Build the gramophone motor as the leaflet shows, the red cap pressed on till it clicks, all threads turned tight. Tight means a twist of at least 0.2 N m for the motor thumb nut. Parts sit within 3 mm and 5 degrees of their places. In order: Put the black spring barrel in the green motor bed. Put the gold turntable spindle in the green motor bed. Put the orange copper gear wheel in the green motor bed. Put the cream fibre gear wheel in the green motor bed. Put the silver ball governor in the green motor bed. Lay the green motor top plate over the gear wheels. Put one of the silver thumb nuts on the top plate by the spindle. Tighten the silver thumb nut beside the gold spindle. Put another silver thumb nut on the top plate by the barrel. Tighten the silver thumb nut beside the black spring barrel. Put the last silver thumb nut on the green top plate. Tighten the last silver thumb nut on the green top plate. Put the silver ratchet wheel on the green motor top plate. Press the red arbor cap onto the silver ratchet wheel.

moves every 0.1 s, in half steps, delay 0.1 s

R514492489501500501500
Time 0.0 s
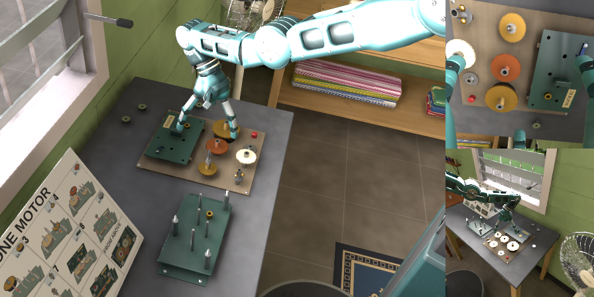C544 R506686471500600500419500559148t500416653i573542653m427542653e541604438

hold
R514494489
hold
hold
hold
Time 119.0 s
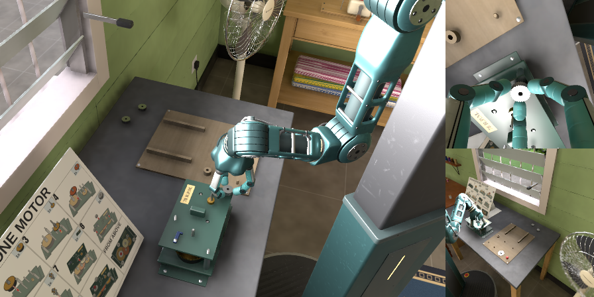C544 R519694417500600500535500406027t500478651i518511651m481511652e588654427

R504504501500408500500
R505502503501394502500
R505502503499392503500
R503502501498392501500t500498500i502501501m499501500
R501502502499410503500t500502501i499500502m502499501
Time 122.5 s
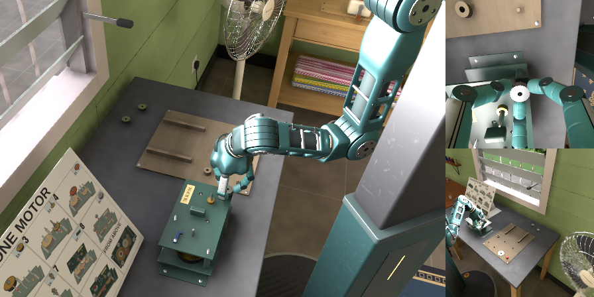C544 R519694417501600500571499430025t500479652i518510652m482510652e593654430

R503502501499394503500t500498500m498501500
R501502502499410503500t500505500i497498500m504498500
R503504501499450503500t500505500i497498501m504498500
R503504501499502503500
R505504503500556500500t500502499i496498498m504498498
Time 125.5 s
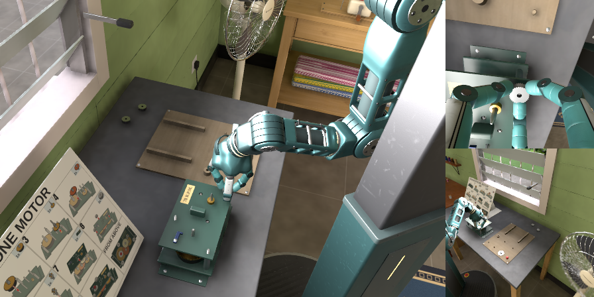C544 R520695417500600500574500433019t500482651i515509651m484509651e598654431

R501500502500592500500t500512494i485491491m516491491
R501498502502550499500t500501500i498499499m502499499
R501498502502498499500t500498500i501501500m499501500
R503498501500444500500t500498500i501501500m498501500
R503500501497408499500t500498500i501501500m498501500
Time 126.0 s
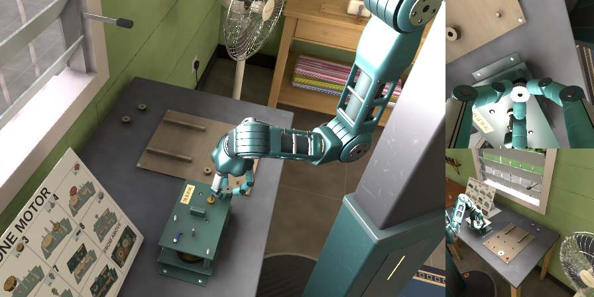C544 R519694417500600500548500412023t500480651i518510652m483510651e590654429

R503502501499394498500t500498500m498501500
R503502501500392500500t500499500
R504502501499392503500
R503502501499410503500t500502501i497499501m502499501
R503504503499452503500
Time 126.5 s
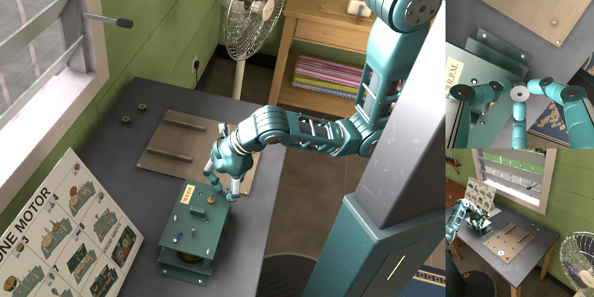C544 R520694417501600501598499481026t500479651i518510652m481511651e601653431

R503504501499502503500t500503501i500500501
R504504501498556501500t500502499i495497497m503498498
R503504501500592500500t500506497i489494494m509495495
R503502501500604500500t500509495i487492492m512493493
R502502499500608500500t500511494i486492492m514492492
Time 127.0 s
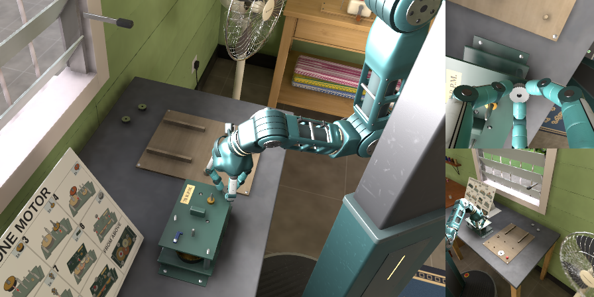C544 R520695417500600500586500449020t500481651i515509651m484509651e600653432

R500502500500608500500t500515493i481489489m519489489
R500500500502592499500t500509496i488493494m512493494
R501498502502550499500t500501500i498499500m502499500
R501498502500498500500t500498500i501500500m499501500
R503498501499444498500t500498500i501501500m498501500
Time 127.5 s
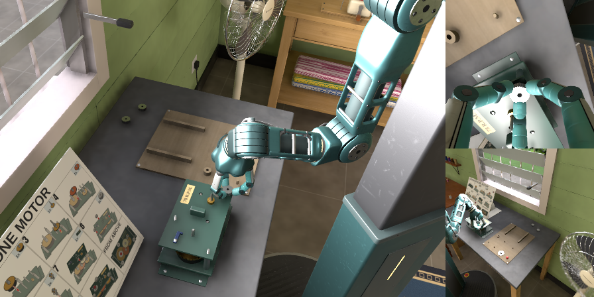C544 R520694417500600500532501405021t500481651i516509652m484509651e588654427

R503500501499408498500t500497500i501501499m498501500
R503502501500394500500m498501500
R504502501499392503500
R504502501499392503500
R503502501499410503500t500502501i498499501m502499501
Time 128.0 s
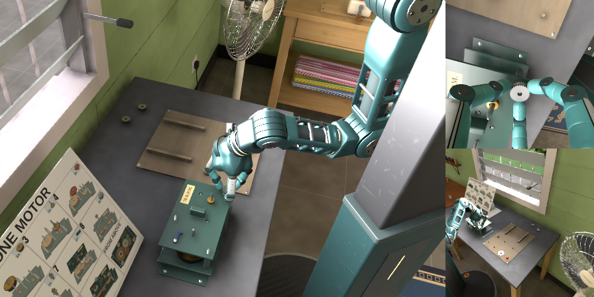C544 R520694417501600500593499463026t500478652i518510651m482511651e599654431

R501504504499450503500t500503501
R503504503500500500500t500503501i498499501
R504504501500556500500t500502499i496498498m503498498
R503504501500594500500t500507496i489494494m510494494
R502502499500606500500t500508495i489494493m511494494
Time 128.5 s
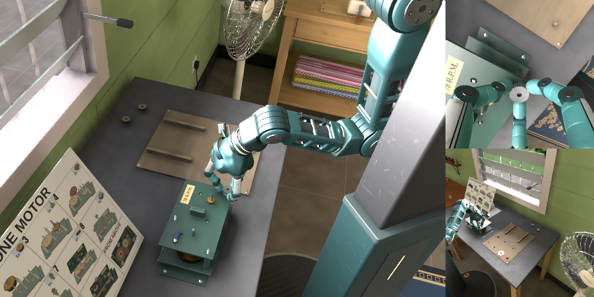C544 R520694417501600500594500467022t500480652i516509652m483510652e602653432

R502502499500608500500t500510495i487492493m513492493
R500502500500608500500t500514493i482489489m518489489
R501500502500590500500t500509496i488493494m512493494
R501498502502550499500t500501499i498499499m502499499
Rt500498500i501500500m499501500
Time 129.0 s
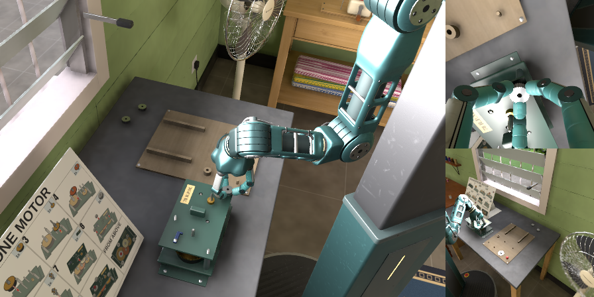C544 R520695417500600500531500405020t500482651i516509651m484509651e588654427

R503498501500502500500t500498500i501501500m498501500
Rt500497501i501501500m498501500
Rt500498500
R502502499i501500499
R502502499500482500500
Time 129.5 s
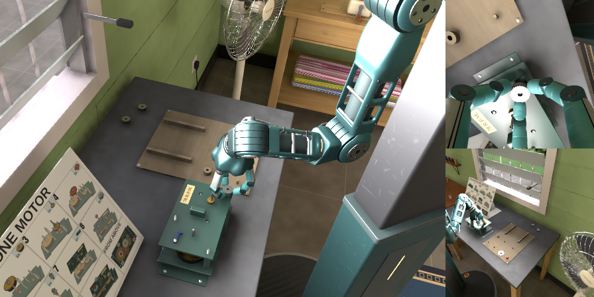C544 R520694417500600500530500405025t500478651i518510652m482511651e587654427

R503504501500442500500
R504504501500408500500
R505502503500394500500
R505502503500392500500
R503502501498394501500t500499501i501501501m499501501
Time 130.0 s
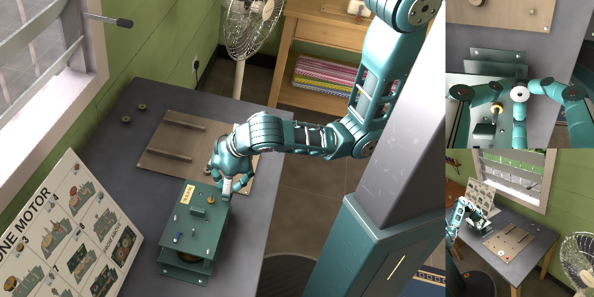C544 R520694417501600501584499446026t500478651i518511651m482511651e596654431

R501502502499410503500t500501501i499499501m502499501
R501502502499450503500t500502501i498499501
R503504501499502503500t500503501i497498501m503498501
R505504503498556501500t500501500i499499500m502499499
R505504503500592500500t500506497i491495495m509495495
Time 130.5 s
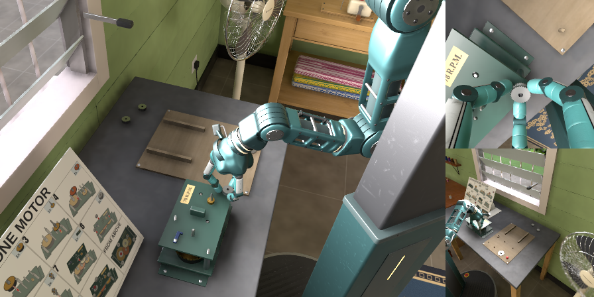C544 R520695417501600500599500484023t500480653i517510653m483510653e603653431

R502502499500606500500t500509495i488493493m513492492
R500502500500608500500t500510495i488493493
R500500500502608499500t500514493i484490490m519489489
R500498500502592499500t500509496i489494494m512493494
R501498502502550499500t500501499i498499499m502499499
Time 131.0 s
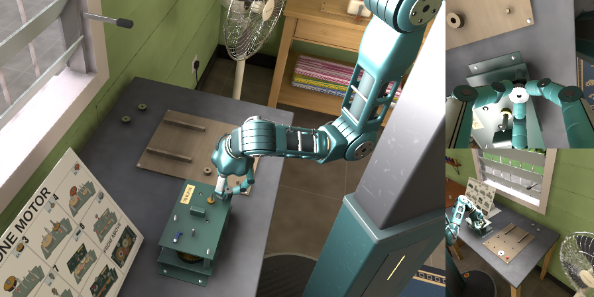C544 R520695417500600500543500410019t500481651i515509651m485509651e592654429

R501498502500498500500t500499500i501500500m499501500
R501498502500444500500t500498500i501501500m498501500
R503500501500408500500t500497501i501501500m498501500
R505502503500394500500t500497500m498501500
R505502503500392500500t500498500
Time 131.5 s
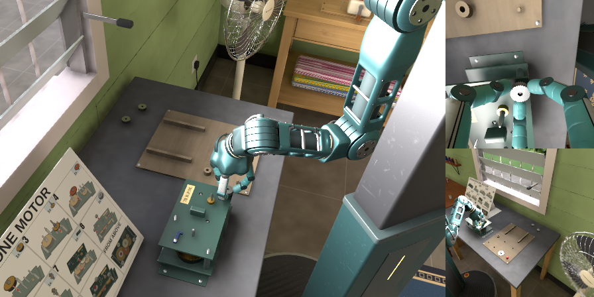C544 R519694417501600500571500430025t500478652i518510652m482510652e593654430

R503502501498392501500i501501500m498501500
R503502501499410503500t500503501i498499501m503499501
R503504501499450503500
R503504501498502501500t500503501i497498501
R504504501500556500500t500501500i498499499m502499499
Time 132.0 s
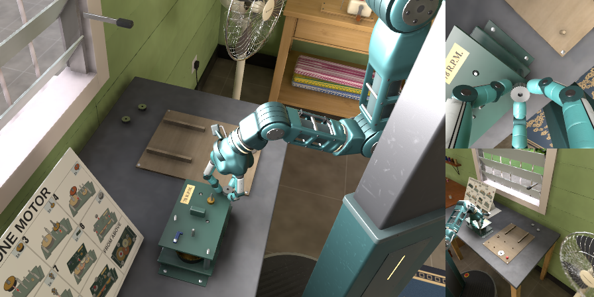C544 R519694417500600500600500493023t500480652i517510653m483510653e604653431

R503504501500592500500t500504498i493496496m507496496
R501502502500606500500t500508496i489494494m511494494
R501502502500608500500t500509496i489494494m511493494
R500502500500608500500t500511495i486492493m515491492
R501500502502592499500t500506497i491495496m509495495
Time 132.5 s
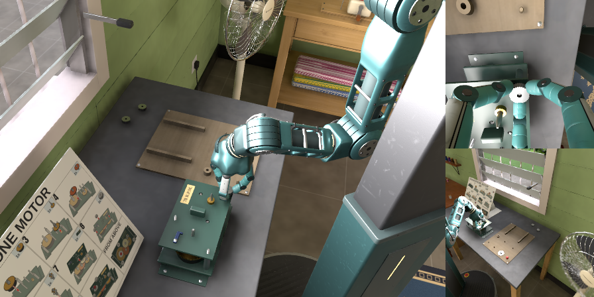C544 R520695417500600499560500420020t500481652i515509652m484509652e595654430

R501498502502550499500t500501500i499499500m501499500
R501498502500500500500t500499500i501500500m499501500
R503500501500444500500t500498500i501501499m498501500
R504500501499406498500t500497500i501500499m498501500
R504502501500394500500t500497500i501501499m497502500
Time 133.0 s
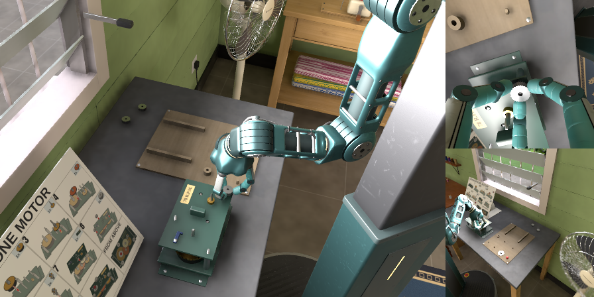C544 R519694417500600500556500417024t500480652i518510652m483510652e591654429

R503502503500394500500
R503502503500392500500i502501500m498501500
R503502501499408503500t500504501i498499501m503498501
R503504501499450503500
R503504501499502503500t500504500m504498500
